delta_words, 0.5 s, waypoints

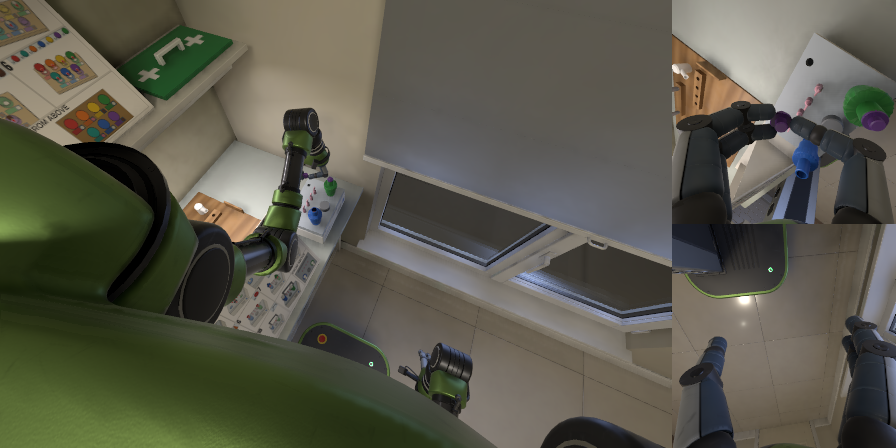R 250 922 -48, 5 99 10, 42 -11 90, 126, tips 0 -75 146, 12 74 147, -12 74 147. L -107 720 565, -36 93 0, 93 36 0, 13, tips 0 15 129, 12 -17 130, -12 -14 130. Base. Head 25 62. Camera 915, 0 88 47, 100 0 0

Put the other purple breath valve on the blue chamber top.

R right 0i500500500m500500500 L right 35 up 6 near 110 tipaway 1 ccw 7 tipright 20 close 13t500497499i500502500m500502499 E500500
